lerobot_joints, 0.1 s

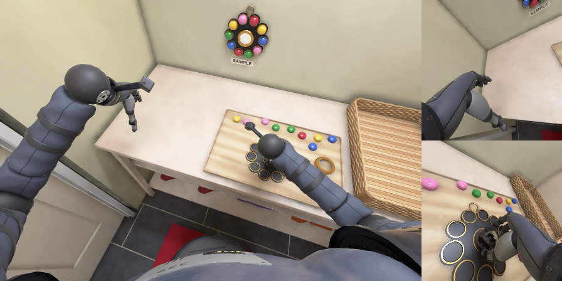R joints 7 33 -32 112 -6 -103 93, 435 -296 836, 0 0 -100, 47 -88 0, 34, tips 15 13 124, 15 79 125, 6 45 62, -11 42 56, -22 42 51. L joints 43 34 -38 118 30 -98 46, 536 169 1046, 0 0 -100, -100 0 0, 96, tips 15 12 123, 21 -106 124, 4 -106 125, -13 -107 122, -28 -104 102. Torso joints 781. Camera 120 -9 1480, 55 -7 -83, -13 -99 0
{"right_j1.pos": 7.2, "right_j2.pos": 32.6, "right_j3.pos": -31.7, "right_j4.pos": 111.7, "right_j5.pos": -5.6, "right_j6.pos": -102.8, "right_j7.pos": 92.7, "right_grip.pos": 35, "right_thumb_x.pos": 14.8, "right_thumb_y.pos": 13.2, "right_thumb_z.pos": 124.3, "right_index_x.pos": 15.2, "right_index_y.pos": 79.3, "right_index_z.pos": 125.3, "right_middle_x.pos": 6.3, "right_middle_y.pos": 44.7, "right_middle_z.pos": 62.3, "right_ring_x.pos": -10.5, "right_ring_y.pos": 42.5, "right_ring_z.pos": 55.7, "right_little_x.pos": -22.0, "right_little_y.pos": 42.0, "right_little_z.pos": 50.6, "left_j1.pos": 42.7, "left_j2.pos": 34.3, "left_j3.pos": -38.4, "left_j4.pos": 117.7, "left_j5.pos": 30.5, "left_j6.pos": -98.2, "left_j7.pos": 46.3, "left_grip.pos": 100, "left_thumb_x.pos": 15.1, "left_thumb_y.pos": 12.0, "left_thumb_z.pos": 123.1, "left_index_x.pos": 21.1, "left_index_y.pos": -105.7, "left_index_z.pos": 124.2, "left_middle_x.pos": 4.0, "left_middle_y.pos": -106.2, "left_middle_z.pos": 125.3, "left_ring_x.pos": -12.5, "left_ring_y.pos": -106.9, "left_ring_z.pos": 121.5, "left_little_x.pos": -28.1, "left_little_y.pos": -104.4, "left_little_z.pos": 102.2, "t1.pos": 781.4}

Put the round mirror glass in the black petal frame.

{"right_j1.pos": 7.5, "right_j2.pos": 32.2, "right_j3.pos": -32.0, "right_j4.pos": 110.9, "right_j5.pos": -5.8, "right_j6.pos": -102.3, "right_j7.pos": 92.7, "right_grip.pos": 20, "right_thumb_x.pos": 15.7, "right_thumb_y.pos": 27.7, "right_thumb_z.pos": 122.4, "right_index_x.pos": 16.2, "right_index_y.pos": 64.5, "right_index_z.pos": 123.3, "right_middle_x.pos": 6.3, "right_middle_y.pos": 44.7, "right_middle_z.pos": 62.2, "right_ring_x.pos": -10.2, "right_ring_y.pos": 42.4, "right_ring_z.pos": 55.8, "right_little_x.pos": -21.4, "right_little_y.pos": 41.8, "right_little_z.pos": 51.0, "left_j1.pos": 42.7, "left_j2.pos": 34.4, "left_j3.pos": -38.3, "left_j4.pos": 117.6, "left_j5.pos": 30.5, "left_j6.pos": -98.1, "left_j7.pos": 46.3, "left_grip.pos": 100, "left_thumb_x.pos": 15.1, "left_thumb_y.pos": 12.0, "left_thumb_z.pos": 123.1, "left_index_x.pos": 21.1, "left_index_y.pos": -105.7, "left_index_z.pos": 124.2, "left_middle_x.pos": 4.0, "left_middle_y.pos": -106.2, "left_middle_z.pos": 125.3, "left_ring_x.pos": -12.5, "left_ring_y.pos": -106.9, "left_ring_z.pos": 121.5, "left_little_x.pos": -28.1, "left_little_y.pos": -104.4, "left_little_z.pos": 102.2, "t1.pos": 781.4}
